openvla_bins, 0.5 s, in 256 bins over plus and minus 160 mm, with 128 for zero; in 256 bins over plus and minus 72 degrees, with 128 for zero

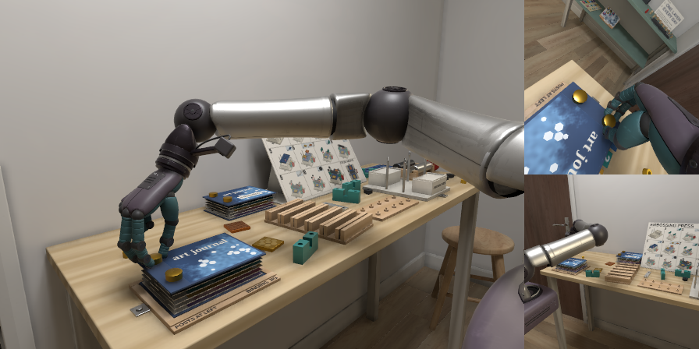R -171 129 539, 3 98 21, -64 18 -74, 14, tips 13 33 123, 23 64 125, 3 62 125, -10 42 57, -22 42 52. Base. Camera 298, -3 -98 -21

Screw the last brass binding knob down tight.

128 127 127 129 143 132 0 128 128 128 128 128 128 128 128 128 127 129 128 128 128 128 128 128 128
